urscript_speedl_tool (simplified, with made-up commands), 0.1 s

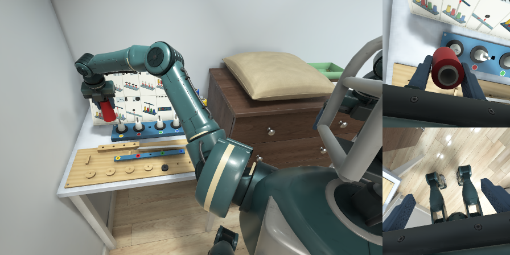R 446 353 400, 0 100 0, 87 0 -50, 110. L -342 472 658, -5 96 26, 98 0 18, 45. Base. Camera 1417, 3 66 75, 100 -4 0

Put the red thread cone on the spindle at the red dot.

right: speedl(in_tool([0.000, 0.000, 0.000, 0.00, 0.00, 0.00]), a=5)
right: rq_move(0)
left: speedl(in_tool([0.037, 0.229, 0.008, 0.00, 0.00, 0.00]), a=5)
left: rq_move(169)
set_base([0.000, 0.000, 0.00])
